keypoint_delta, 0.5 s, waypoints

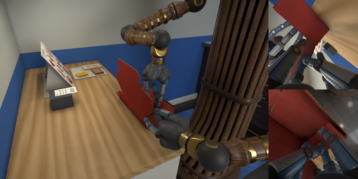R 104 418 708, -3 100 -4, 44 -2 -90, 0, tips 0 28 160, 32 5 190, -1 36 190, -32 3 190. L 94 435 557, -43 25 87, 11 97 -23, 0, tips 0 -28 160, 33 -5 190, -1 -37 191, -32 -3 189. Base. Camera 1382, 1 46 89, 100 -1 0

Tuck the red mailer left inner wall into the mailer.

R500500500501500500501500500t500501499i501501500m501495499r500500500 L545522541503509497503509498t500499499i499500499m500505499r500500500 B500500500
